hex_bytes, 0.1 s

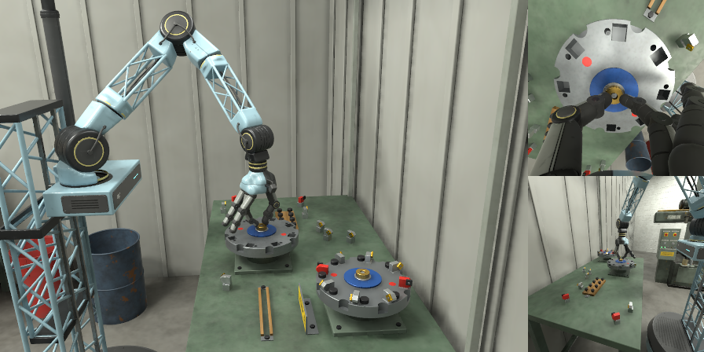R -29 593 1364, 1 100 0, -89 1 -45, 12, tips 0 -19 176, 30 111 168, 0 16 178, -30 113 167. Base. Camera 1595, -1 31 95, 100 3 0

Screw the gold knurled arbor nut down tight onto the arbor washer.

7FE8027FC800800800DB88007EF7FF80080080080080C7FE800800800800800800
